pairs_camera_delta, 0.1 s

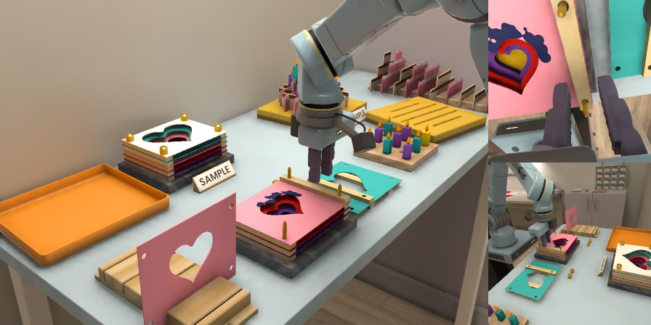R 116 18 844, 1 91 42, 66 -33 68, 24. Base. Camera 1264, -2 -91 -42

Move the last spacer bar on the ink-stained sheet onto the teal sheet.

position x=+0 y=+11 z=+5
